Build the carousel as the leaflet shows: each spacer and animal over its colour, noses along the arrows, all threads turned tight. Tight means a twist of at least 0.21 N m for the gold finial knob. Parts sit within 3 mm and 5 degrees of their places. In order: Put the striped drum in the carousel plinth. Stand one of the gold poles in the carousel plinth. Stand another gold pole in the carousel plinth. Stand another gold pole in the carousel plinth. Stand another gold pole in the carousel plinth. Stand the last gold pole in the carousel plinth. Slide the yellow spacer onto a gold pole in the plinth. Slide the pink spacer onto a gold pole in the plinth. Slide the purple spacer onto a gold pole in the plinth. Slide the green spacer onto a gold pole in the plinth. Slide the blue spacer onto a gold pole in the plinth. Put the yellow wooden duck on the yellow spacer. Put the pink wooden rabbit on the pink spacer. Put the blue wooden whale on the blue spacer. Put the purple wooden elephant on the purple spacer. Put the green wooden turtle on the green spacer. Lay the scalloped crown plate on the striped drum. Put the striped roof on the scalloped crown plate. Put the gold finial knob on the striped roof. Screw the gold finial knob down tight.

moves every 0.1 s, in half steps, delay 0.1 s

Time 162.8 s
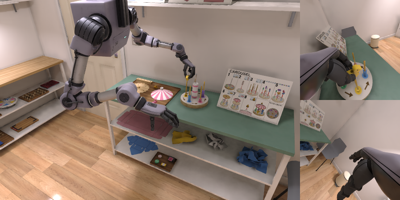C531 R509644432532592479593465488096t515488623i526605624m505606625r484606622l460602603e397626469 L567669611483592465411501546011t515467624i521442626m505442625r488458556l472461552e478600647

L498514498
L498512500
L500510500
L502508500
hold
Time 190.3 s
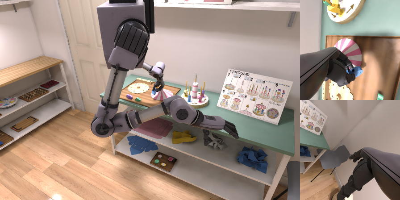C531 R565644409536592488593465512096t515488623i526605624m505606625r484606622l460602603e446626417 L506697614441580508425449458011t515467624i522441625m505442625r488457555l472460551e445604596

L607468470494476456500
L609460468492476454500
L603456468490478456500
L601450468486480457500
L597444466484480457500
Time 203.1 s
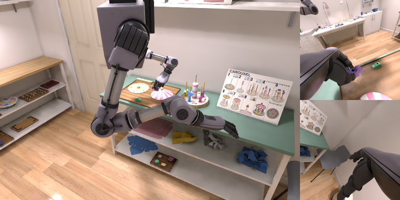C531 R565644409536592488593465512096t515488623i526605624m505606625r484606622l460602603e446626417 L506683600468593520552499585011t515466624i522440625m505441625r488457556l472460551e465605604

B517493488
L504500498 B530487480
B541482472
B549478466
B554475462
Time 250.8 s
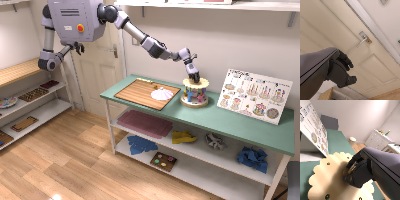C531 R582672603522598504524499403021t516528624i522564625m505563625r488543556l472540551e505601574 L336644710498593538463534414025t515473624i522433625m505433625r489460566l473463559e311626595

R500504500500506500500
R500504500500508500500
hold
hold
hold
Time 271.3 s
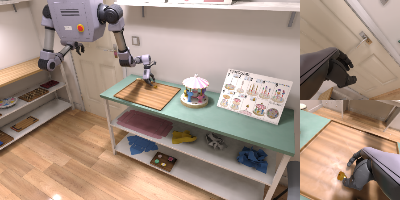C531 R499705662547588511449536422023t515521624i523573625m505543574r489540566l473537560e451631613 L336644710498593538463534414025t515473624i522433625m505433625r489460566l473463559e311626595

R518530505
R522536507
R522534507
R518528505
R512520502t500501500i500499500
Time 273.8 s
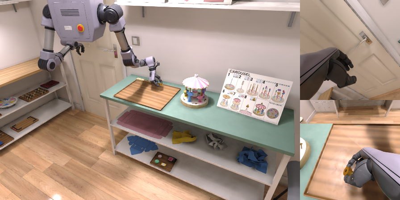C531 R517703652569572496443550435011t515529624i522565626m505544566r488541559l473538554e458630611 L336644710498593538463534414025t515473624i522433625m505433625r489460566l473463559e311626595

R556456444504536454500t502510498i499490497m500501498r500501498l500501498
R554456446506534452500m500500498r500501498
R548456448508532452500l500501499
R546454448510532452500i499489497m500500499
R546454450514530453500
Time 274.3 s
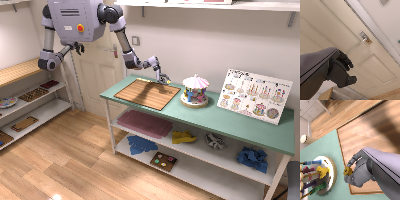C531 R533690636588539473453577457011t514530624i522565625m505545563r488543556l472540551e463631600 L336644710498593538463534414025t515473624i522433625m505433625r489460566l473463559e310626595

R544454452516526451500
R540456454516524451500
R538456455518524451500
R540454458520520449500
R538454459522518449500
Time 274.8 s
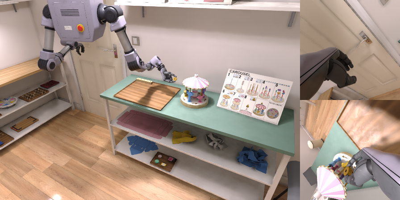C531 R544676622588504453484597479011t514530624i522565625m505545563r488543556l472540551e469629589 L336644710498593538463534414025t515473624i522433625m505433625r489460566l473463559e310626595

R534460461524514451500
R534460463526512451500
R535460465528508451500
R533462469530506451500t503509498
R531466469532502453500
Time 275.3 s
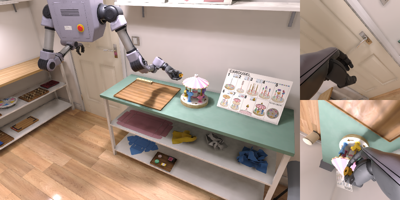C531 R554664612576478439530595503011t514530624i522565625m505545563r488543556l472540551e475625578 L336644710498593538463534414025t515473624i522433625m505433625r489460566l473463559e310626595

R531466471532498453500
R533468475534496455500
R531472481536492457500
R531474483538488457500
R531478483540484462500
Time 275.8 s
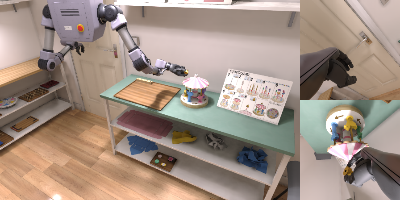C531 R562654604566469431565569532011t515529624i522565625m505545563r488543556l472540551e480620568 L336644710498593538463534414025t515473624i522433625m505433625r489460566l473463559e310626595

R531480487540480464500
R530484491541476466500
R526490497541472472500
R526492499541468476500
R524496501541466480500
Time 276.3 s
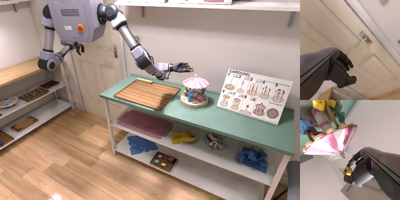C531 R571650602570474433572527565011t516529624i522565625m505545563r488543556l472540551e485613560 L336644710498593538463534414025t515473624i522433625m505433625r489460566l473463559e311626595

R520502505541464486500
R518506509538464492500
R514510509534466495500
R510514508528472499500
R506514506520478501500
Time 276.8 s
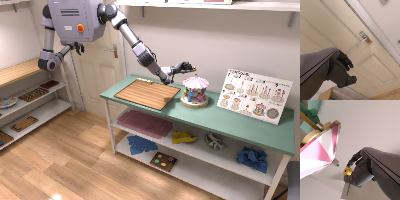C531 R576651604586486451548491587011t516529624i522565625m505545563r488543556l472540551e489607554 L336644710498593538463534414025t515473624i522433625m505433625r489460566l473463559e311626595

R502508504510486502500
hold
hold
hold
R514502493502500498500
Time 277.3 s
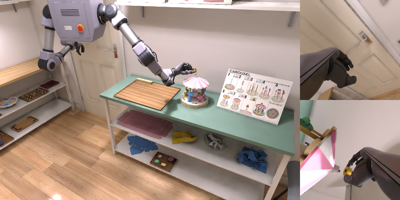C531 R577653605591492460538483591011t516529624i522565625m505545563r488543556l472540551e490606553 L336644710498593538463534414025t515473624i522433625m505433625r489460566l473463559e311626595

R527504483504500498500
R521510487
R506516496
R498516500
R500510500
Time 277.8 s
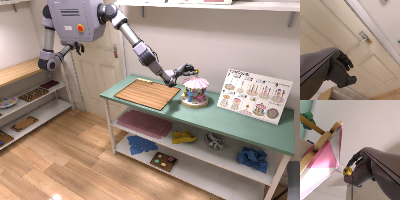C531 R581655603591492460538481591011t516529624i522565625m505545563r488543556l472540551e490607555 L336644710498593538463534414025t515473624i522433625m505433625r489460566l473463559e311626595

hold
hold
hold
R502500500t501508498i500493498
Rt500503499i500497499
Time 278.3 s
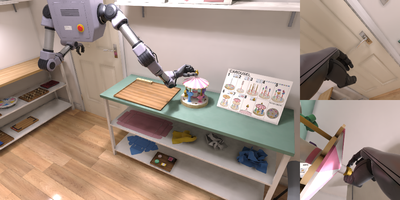C531 R581657603591492460538481591011t515529624i522565625m505545563r488543556l472540551e490608556 L336644710498593538463534414025t515473624i522433625m505433625r489460566l473463559e311626595

Rt500499500i500501500
R500500500
Rt500499500i500501500
Ri500501500
Rt500497500i500503500
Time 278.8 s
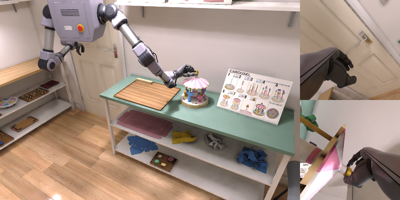C531 R581657603591492460538481591014t515527625i522566625m505545563r488543556l472540551e490608556 L336644710498593538463534414025t515473624i522433625m505433625r489460566l473463559e311626595

Rt500492500i500506500m500499503r500499503l500499502
Rt500493500m500499506r500499505l501498505
Rt500496500r500499505l501498506
Rm500500506r500499506l500499505
Rm500500506r500499505l500499504
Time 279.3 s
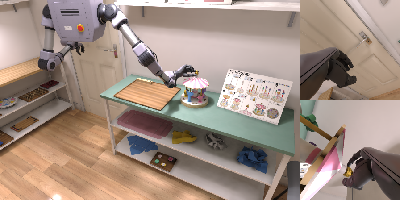C531 R581657603591492460538481591023t515520624i523572625m505544568r488542560l473538555e490608556 L336644710498593538463534414025t515473624i522433625m505433625r489460566l473463559e311626595

R498500502r500499504
R486502507
R469502513
R463504517
R467504515r500500501
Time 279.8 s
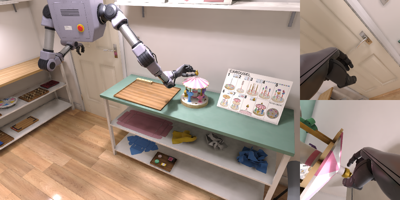C531 R578657605591492460538481591023t515520625i523572625m505544574r489540565l473537559e488609556 L336644710498593538463534414025t515473624i522433625m505433625r489460566l473463559e311626595

R480502509
hold
hold
hold
hold
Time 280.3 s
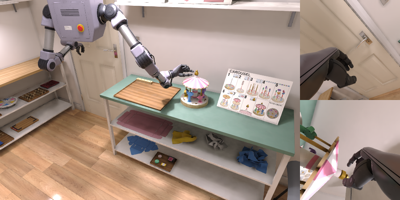C531 R573658607591492460538481591023t515520625i523572625m505544574r489540566l473537559e486610555 L336644710498593538463534414025t515473624i522433625m505433625r489460566l473463559e311626595

Rt500497501i500505502m500500505
Rt500487501i501515502m500502521
Rt500476500i502526500m500523542
Rt500474499i503526498m500555545
Rt500479498i502516498m500554530
Ri501509498m500537510
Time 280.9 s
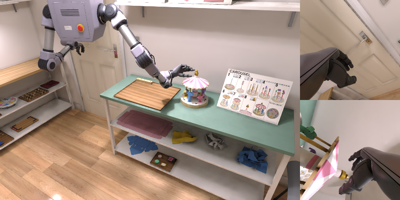C531 R573658607591492460538481591079t515495625i525601626m505578623r489540566l473537559e486610555 L336644710498593538463534414025t515473624i522433625m505433625r489460566l473463559e311626595

Rm500518500
hold
hold
R489486516t500505501i500498500m500499499
R479474533t500509502i499495501m500494500
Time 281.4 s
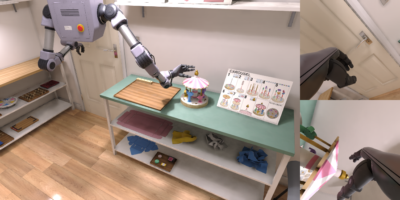C531 R573657607591492460538481591096t515488623i526605625m505606625r489540566l473537559e486610555 L336644710498593538463534414025t515473624i522433625m505433625r489460566l473463559e311626595

R466466555t500511501i499492501m500491500
R455464570t500512500i499492499m500489500
R451462578t500511500m500489500
R453462576t500510500m500489500
R464464561t500510500i500497499m500489500
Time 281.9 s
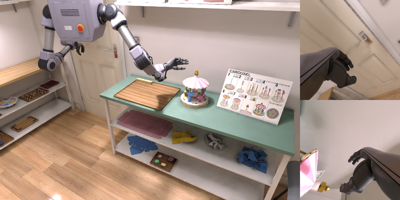C531 R562648624591492460538481591072t515505624i525591626m505592625r489540566l473537559e483613556 L336644710498593538463534414025t515473624i522433625m505433625r489460566l473463559e311626595

R476470539t500511500i499494500m500489500
R489482520500500500500t500510500i499490500m500489500
Rt500503500i499489500m500495500
R500500500t500502500i499489500m500495500
Rt500502500i500495500m500497500
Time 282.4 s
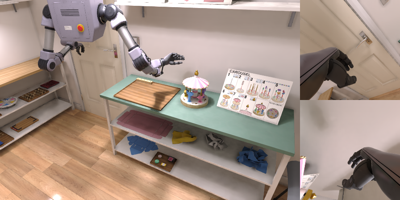C531 R557643631591492460538481590047t515517625i524580625m505577625r489540566l473537559e481616559 L336644710498593538463534414025t515473624i522433625m505433625r489460566l473463559e311626595

Rt500499500i500499500m500499500
Rt500504500i500498500m500498500r500500499
Rt500501500m500499500r500499500 B500496493
Rt500504500m500498500r500500499 B499489480
Rt500500499m500499500r500500501 B498481465
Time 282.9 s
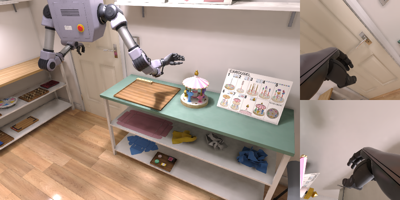C531 R558643629591492458540481590041t515519625i523575625m505574625r489540566l473537559e481616558 L338644711498593538462534414025t515473624i522433625m505433625r489460566l473463559e311626595

Rt499500500m500501500 B498473452
Rt500499500m500501500 B497468441
R502498500 B497465435
Rr500500499 B496462430
B496461428
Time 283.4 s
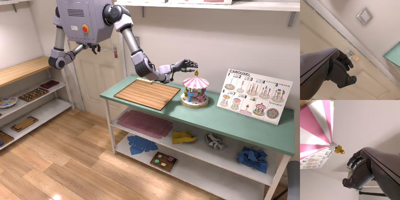C531 R576643585580492441557481580041t515519624i523575625m505575625r489540567l473537559e486616535 L377644711506593537445534424025t515473624i522433625m505433625r489460566l473463559e326626603

B496461428
B496463432
B496467439
B497473449
B499480461
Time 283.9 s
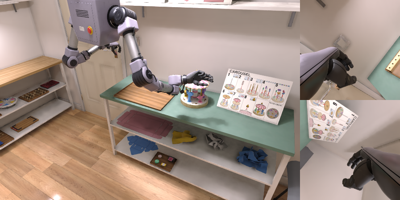C531 R585642529563492423575481563041t515519624i523575625m505575625r489540566l473537559e484616502 L424645700515593534428534440025t515473624i522433625m505433625r489460566l473463559e348626609

B499487475
B500494489
hold
hold
hold
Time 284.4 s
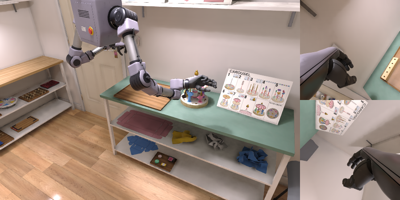C531 R585643515558492419579481558041t515519624i523575625m505575625r489540566l473537559e482616492 L435644697518593534424534445025t515473624i522433625m505433625r489460566l473463559e355626610

hold
hold
R499496514506492506500
R497492528512482512500
R494490540515472517500
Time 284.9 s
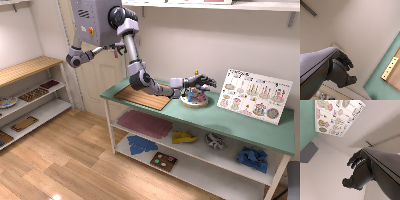C531 R585642517561496421577482561041t515519624i523575625m505575625r489540566l473537559e482615492 L435644697518593533424534445025t515473624i522433625m505433625r489460566l473463559e354626610

R496490552519466523500
R495492562523462529500
R495494566523458531500
R495494568521456535500
R497494568519458537500
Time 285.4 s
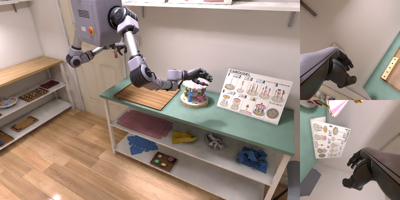C531 R584641536582531452554486583041t515519624i523575625m505575625r489540566l473537559e486601478 L435645697518593533424534445025t515473624i522433625m505433625r489460566l473463559e354626610

R499494570517458537500
R499496570512458539500
R499496570510456540500
R501496568508458540500
R504498554505468532500e554452512
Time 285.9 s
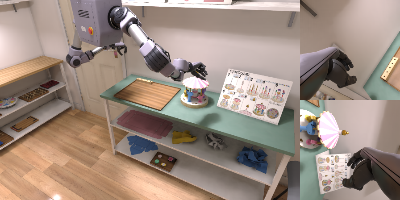C531 R583641554578561486525490596041t515519624i523575625m505575625r489540566l473537559e504581473 L435644697518593533424534445025t515473624i522433625m505433625r489460566l473463559e354626610

R502500540501478524500e506516510
R501500534501482520500e486542507
R503498532501482518500
R503498534499480518500
R503502534497480520500
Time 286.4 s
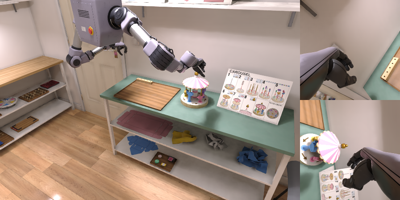C531 R583641566564577502506492600041t515519624i523575625m505575625r489540566l473537559e509580476 L435644697518593533424534445025t515473624i522433625m505433625r489460566l473463559e354626610

R501502536497480522500
R500502538497480522500
R502502546495476526500
R504502560491468534500
R503500576488460540500
